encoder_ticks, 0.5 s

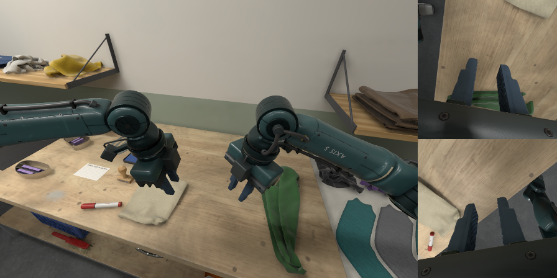R joints 72 33 -62 118 -97 101 131, 389 -71 863, 6 20 -98, -77 -61 -17, 26. L joints 100 41 -92 120 93 -79 -22, 400 92 873, 14 -18 -97, 97 -18 17, 26. Torso joints 499. Base. Head 0 34. Camera 118 0 1200, 83 0 -56, 0 -100 0
2864,2422,1342,3391,940,3196,3539,26,3183,2517,1007,3411,3106,1148,1794,26,499,0,0,2048,2048,2439

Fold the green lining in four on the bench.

2879,2415,1297,3310,953,3165,3223,26,3183,2517,1007,3411,3106,1149,1794,26,500,0,0,2048,2048,2439
